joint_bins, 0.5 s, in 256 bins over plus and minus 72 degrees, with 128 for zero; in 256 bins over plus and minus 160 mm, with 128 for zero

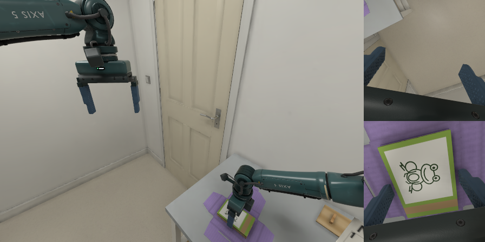R joints 74 44 -106 87 -101 64 5, 465 -248 26, -1 0 -100, 68 -73 -1, 96. L joints 133 24 -115 71 -52 98 -139, 502 157 482, 0 0 -100, 0 100 0, 110. Torso joints 490. Base. Camera 121 -6 628, 89 -5 -45, -6 -100 0

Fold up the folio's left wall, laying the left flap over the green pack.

133 131 130 134 130 134 129 223 128 128 128 128 128 128 128 255 128 128 128 128
